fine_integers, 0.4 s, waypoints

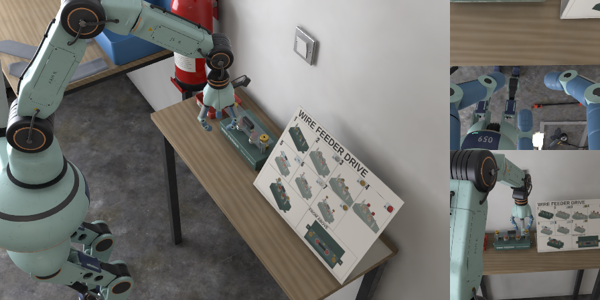R 457 -155 234, 1 -1 -100, -44 -90 0, 48, tips 0 -32 147, 28 16 147, -28 16 147. Base. Camera -75 -1178 1361, 32 60 -73, 88 -47 1
45681,-15500,23435,30543,-7166,107,4841,0,-3221,14693,2798,1602,14677,-2765,1642,14667,0,0,0

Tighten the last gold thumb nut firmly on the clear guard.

45399,-15492,23559,30565,-7154,-2,4827,0,-3218,14698,2785,1606,14682,-2776,1667,14691,0,0,0
